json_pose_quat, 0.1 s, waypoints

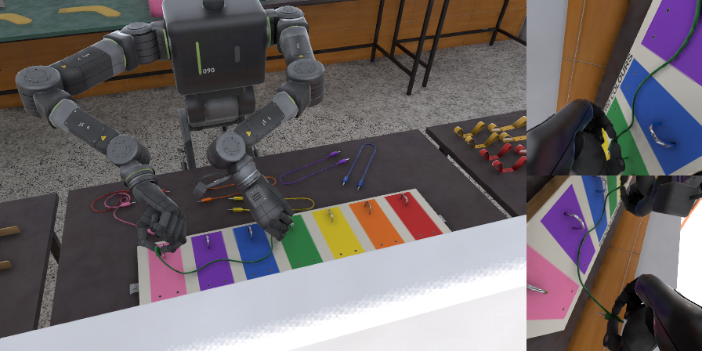R 708 -251 119, 79 -36 -50, 42 91 1, 0, tips 17 34 107, 19 55 108, 7 44 66, -10 41 60, -21 41 54. L 657 21 54, -2 55 -83, -100 -4 0, 1, tips 17 -34 106, 19 -56 108, 7 -44 67, -10 -42 59, -21 -41 54. Base. Camera 1253 -177 748, -74 19 -65, 26 96 -1
{"right": {"position": [0.708, -0.251, 0.119], "rotation": [0.489, 0.189, 0.845, -0.106], "gripper": 0.000, "thumb": [0.017, 0.034, 0.107], "index": [0.019, 0.055, 0.108], "middle": [0.007, 0.044, 0.066], "ring": [-0.010, 0.041, 0.060], "little": [-0.021, 0.041, 0.054]}, "left": {"position": [0.657, 0.021, 0.054], "rotation": [0.199, -0.690, 0.664, 0.208], "gripper": 0.001, "thumb": [0.017, -0.034, 0.106], "index": [0.019, -0.056, 0.108], "middle": [0.007, -0.044, 0.067], "ring": [-0.010, -0.042, 0.059], "little": [-0.021, -0.041, 0.054]}, "base": [0.000, 0.000, 0.000]}

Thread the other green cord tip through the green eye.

{"right": {"position": [0.710, -0.259, 0.123], "rotation": [0.489, 0.189, 0.845, -0.107], "thumb": [0.018, 0.036, 0.105], "index": [0.019, 0.051, 0.106], "middle": [0.006, 0.044, 0.067], "ring": [-0.010, 0.041, 0.059]}, "left": {"position": [0.653, 0.014, 0.045], "rotation": [0.201, -0.688, 0.666, 0.208], "gripper": 0.000, "thumb": [0.017, -0.036, 0.105], "index": [0.019, -0.054, 0.106], "little": [-0.020, -0.040, 0.055]}}
